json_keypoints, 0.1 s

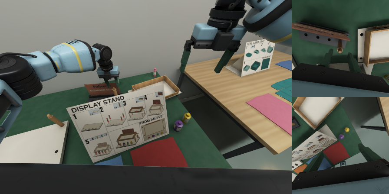R 458 -177 1194, 0 0 -100, 0 -100 0, 110. L 632 224 962, 0 0 -100, 11 -99 0, 46. Base. Camera 160 2 1374, 67 1 -74, 2 -100 0
{"right": {"points": [457.8, -177.0, 1313.7, 457.7, -112.0, 1193.7, 457.8, -242.0, 1193.7]}, "left": {"points": [632.3, 224.2, 1081.7, 635.7, 190.9, 961.9, 628.4, 256.4, 961.6]}, "base": [0.0, 0.0, 0.000]}

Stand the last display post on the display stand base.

{"right": {"points": [457.7, -177.1, 1313.7, 457.6, -112.1, 1193.7, 457.6, -242.1, 1193.7]}, "left": {"points": [633.2, 224.4, 1052.6, 636.7, 191.1, 932.8, 629.3, 256.6, 932.5]}, "base": [0.0, 0.1, 0.000]}
